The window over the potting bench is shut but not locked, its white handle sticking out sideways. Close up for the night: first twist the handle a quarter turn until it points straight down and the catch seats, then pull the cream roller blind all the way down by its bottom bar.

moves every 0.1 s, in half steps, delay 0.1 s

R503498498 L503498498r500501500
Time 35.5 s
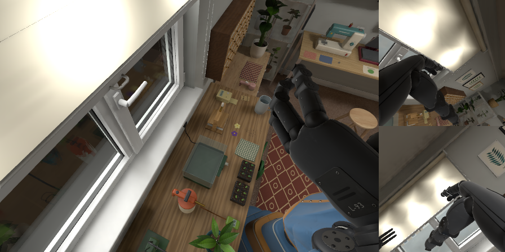C557 R644553355411500454456469584096t517487622i529606624m506607625r482607621e738629360 L547539285552510585585498448096t517513622i529394624m506393625r482393621e528605200

L497504499499498503500t500495502i499506501m500506500r501506500
L488514503498496508500t500489502i499511501m500512500r501512500
L473530509498494515500i499511501m500512500r501512500
L458546516497490523500t500489500i499512500m500512500r501512500
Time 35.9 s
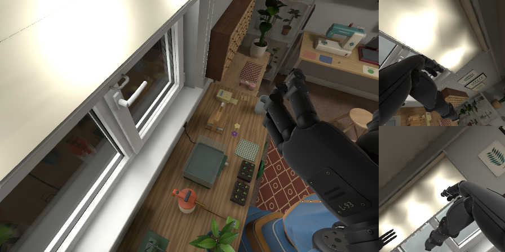C557 R645553355411500454456469584096t517487622i529606624m506607625r482607621e738629360 L545542286550513586586502450086t517505624i528403625m506402625r483402621e528606201

R501498497 L449558524494488529500t500490500i499512500m500512500r501512500
L444566531494486532500t500490500i499511500m500512500r501512500
L447570539493486535500t500489500i499511500m500512500r501512500
L450570544490486534500t500490500i499512500m500512500r501512500
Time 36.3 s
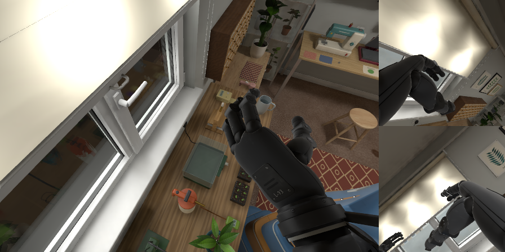C557 R644553355411500454456469584096t517487622i529606624m506607625r482607621e737629360 L532556293537526589588519457060t517493624i527417625m506416625r484417621e520618208

L452570548489484532500t500491500i499512500m500512500r501512500
L456572550489482532500t500491500i499506500m500505500r500505500
L459572555489482532500t500490500i500504500m500505500r500504500
L461570559488482531500t500498499i500504499m500502499
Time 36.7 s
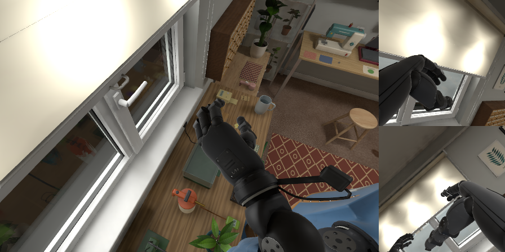C557 R644553355411500454456469584096t517487622i529606624m506607625r482607621e738629360 L520573304517541590586538466036t517482624i526429625m506428625r485429621e514633223

L464566559488482531500t501489498i499509498m500507499
L466564560488480531500t500499500i500501500m500501500r500501500e502526508
L466562560490480530500t500491499i500503500m500501500e503514498
L469558561490480530500t499502501i500496501m500498501e501502495
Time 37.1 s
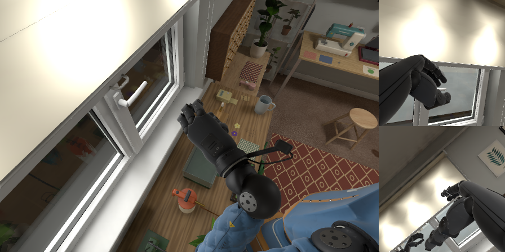C557 R644553355411500454456469584096t517487622i529606624m506607625r482607621e738629360 L510589318494550586579555474025t517474623i525434624m506432624r485430621e514643229

L472556562490478530500e499486494
L471554560492478529500e498502524
L471550560492478529500e498534555
L473546560492478529500
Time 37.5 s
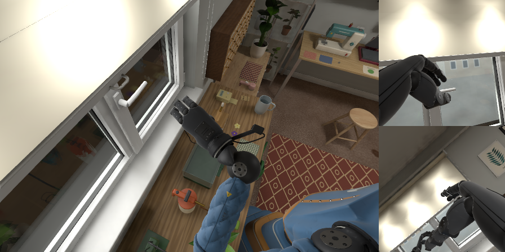C557 R644553355411500454457469584096t517487622i529606624m506607625r482607621e738629360 L502602332469553579569570481028t517475624i525431625m506431625r485431621e514643229

L473544560494476529500
L474540558495476531500
L473536556495478531500
L472534554494478529500
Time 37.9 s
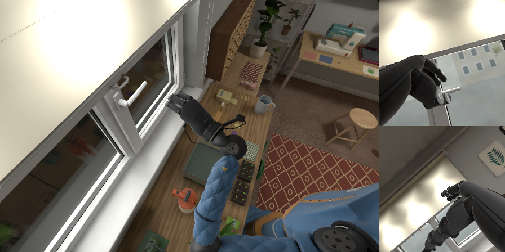C557 R644553356411500454456469584096t517487622i529606624m506607625r482607621e738629360 L494612346445547569555583487028t517476624i525431625m506431625r485431621e515653244

L470532555494478529500
L468528555495478531500e521526558
L464522552498478532500e521518555
L461516547497480530500
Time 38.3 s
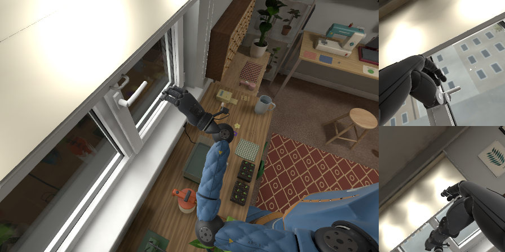C557 R644553355411500454457469584096t517487622i529606624m506607625r482607621e738629360 L486619358424535556536593491028t517476624i525431625m506431625r485431621e520660257

L463510539497482525500
L468502529497484523500
L475498517499488517500
L483496510499494510500
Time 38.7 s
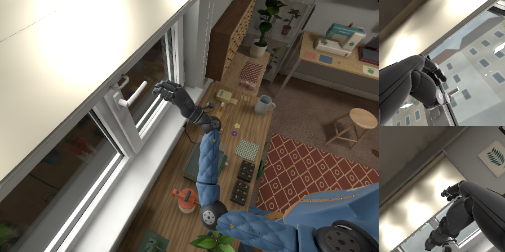C557 R644553356411500454457469584096t517487622i529606624m506607625r482607621e738629359 L477621367413521544519598493028t517476624i525431625m506431625r485431621e524662268

L490496503499496505500
hold
hold
hold
hold
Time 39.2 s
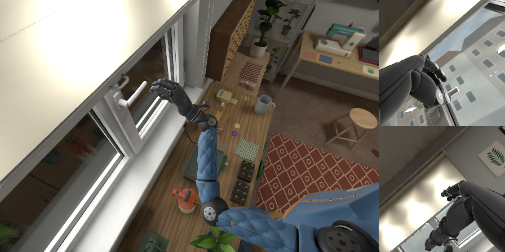C557 R644553355411500454457469584096t517487622i529606624m506607625r482607621e738629359 L475621368411518541516598492028t517476624i525431625m506431625r485431621e525662270

hold
L503496493
L503494493
hold
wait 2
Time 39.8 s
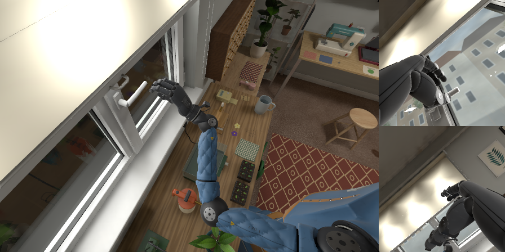C557 R644553355411500454456469584096t517487622i529606624m506607625r482607621e738629359 L475620367411518542516598492028t517476624i525431625m506431625r485431621e525662270

L489498502
L475500508501500502500
L462502514
L458502516
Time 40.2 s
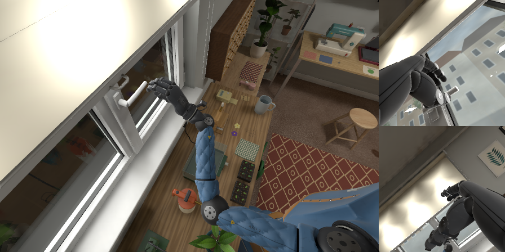C557 R644553355411500454457469584096t517487622i529606624m506607625r482607621e738629359 L471621369411517541516599493028t517476624i525431625m506431625r485431621e525661271

L466502514
L477506509
L489510505498502501500
L494518501497500502500
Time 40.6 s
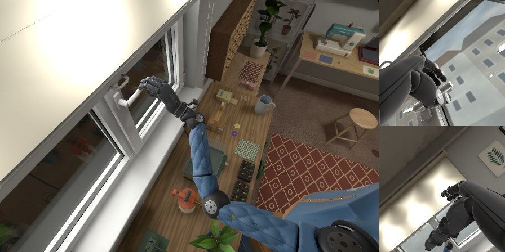C557 R644553356411500454456469584096t517487622i529606624m506607625r482607621e738629359 L464622372411517542515599493028t517476624i525431625m506431625r485431621e526659275

L495526499493500504500
L491536501489500505500
L487544501483500503500m500504499
L484554500477500505500i499508499m500507498
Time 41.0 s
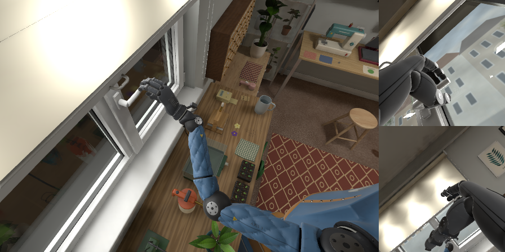C557 R646553355411500454457468584096t517487622i529606624m506607625r482607621e738629359 L464625372410515541511599488036t517476624i526423626m506424626r485428621e526660274

L480562498470500504500i499512498m500511497r500504499
L476570496463498504500i498518498m500515497e485500472
L474572492460498503500i498521497m500518496r501507498e484498465
L471568487460498503500i498523496m500520495r501508498e484496463
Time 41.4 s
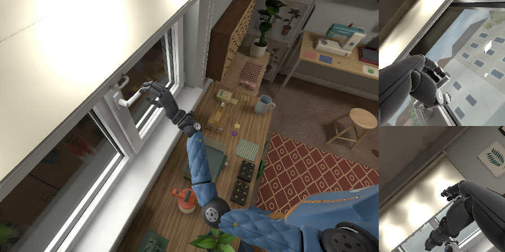C557 R646553355411500454457468584096t517487622i529606624m506607625r482607621e737629360 L463631370408515537502595468040t516476624i527418626m506420626r485426622e524660270

L470566481460496503500i498525496m500521495r501509498
L468564477460494503500i498525495m500521494
L467562473458494504500i498524495m500521494r501508499
L466558467459494506500i498522494m500520493r501507499
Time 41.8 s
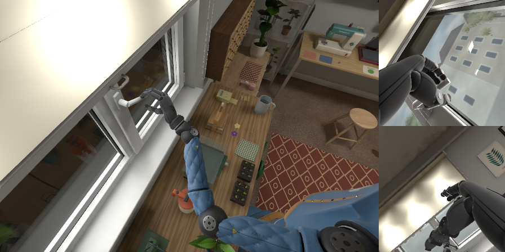C557 R646553356411500454457469584096t517487622i529606624m506607625r482607621e737629360 L462637368407516532496583445032t516476624i526427625m506427625r485430621e520658262

L464554463461494505500i498521494
L463550459461492505500m500518493
L463544455462490507500
L462542453463490508500m500516494
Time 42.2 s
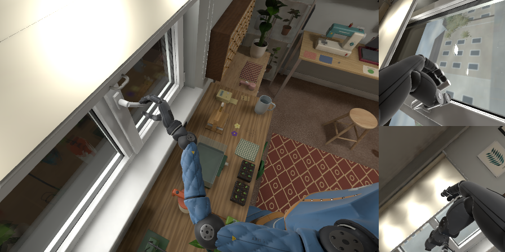C557 R646554356411500454457469584096t517487622i529606624m506607625r482607621e737629360 L459643363405516525491565424028t517476624i525432624m506431624r486432620e517654255

L460536449463490508500
L459534448463490508500
L459528443465488507500m500515495r500503500
L458524442466486509500i499516496
